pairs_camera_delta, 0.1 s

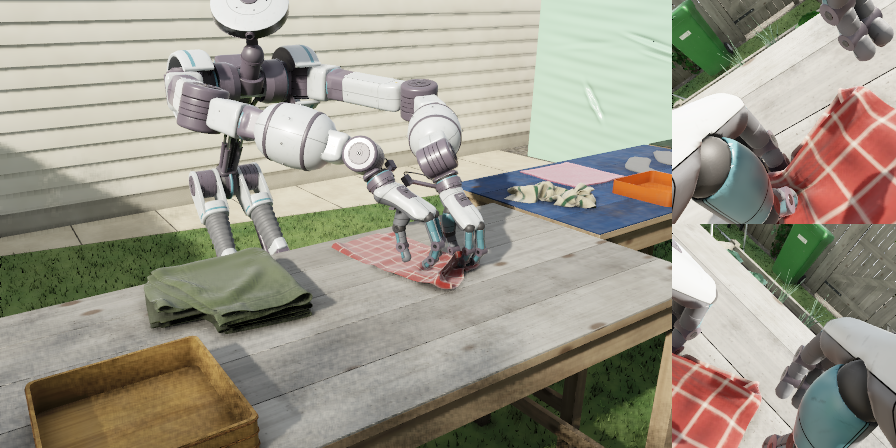R 181 70 1319, 8 97 24, 76 10 -64, 41, tips 22 27 153, 30 88 154, 6 88 155. L 299 84 1444, 1 94 34, -58 -28 77, 0, tips 23 -50 151, 29 -70 154, 6 -70 153. Base. Camera 1383, -2 -94 -33

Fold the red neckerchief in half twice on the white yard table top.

R: position x=+0 y=+0 z=+0 grip=-1 thumb thumb_x=+0 thumb_y=-1 thumb_z=+0 index index_x=+0 index_y=+1 index_z=+0 middle middle_x=+0 middle_y=+0 middle_z=+0 | L: position x=+1 y=+1 z=-1 rotation rx=+0.0 ry=+0.0 rz=-0.1 thumb thumb_x=+2 thumb_y=-22 thumb_z=-9 index index_x=+0 index_y=+17 index_z=-7 middle middle_x=+0 middle_y=+7 middle_z=-4 | base forward=+0 left=+0 turn_left=+0.0
